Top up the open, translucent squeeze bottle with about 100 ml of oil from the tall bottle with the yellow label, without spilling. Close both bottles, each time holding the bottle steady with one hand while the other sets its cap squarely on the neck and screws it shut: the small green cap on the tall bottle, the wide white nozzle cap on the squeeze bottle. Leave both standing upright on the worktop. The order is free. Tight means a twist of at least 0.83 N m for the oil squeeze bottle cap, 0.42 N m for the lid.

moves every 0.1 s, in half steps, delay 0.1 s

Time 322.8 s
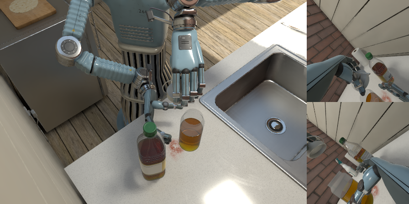C552 R513689377594499466466501406108t516523626i525655627m507655627r489656622l473654604e418661437 L516641374499600500493500600062t516448628i525370627m506369627r489376622l473373606e582606444

L563518514500462500500
L564518516500464500500
L564516516501464497500
L556514512501468497500
L547514511502472499500
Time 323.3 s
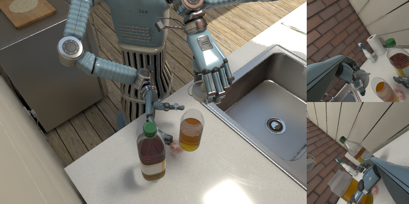C552 R514689377594500466466500406108t516523626i525655627m507655627r489656622l473654604e419662437 L534645378500600500458500591062t516448628i525370627m506369627r489376622l473373606e585607448

L535510508502480499500
L521506505499488498500
L510502503499494498500
hold
hold
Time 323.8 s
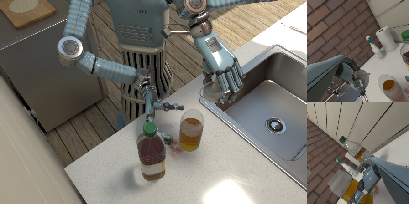C552 R514689377594500466466500406108t516523626i525655627m507655627r489656622l473654604e419662437 L541648379500600500446500584062t516448628i525370627m506369627r489376622l473373606e587607450

hold
R511500496t500505500i500495500m500495500r500495500l500496502
R526502490l500496502
R544504485t500505500i500495500m500495500r500495500l500495501
R555506481t500504501i500495500m500495500r500494500
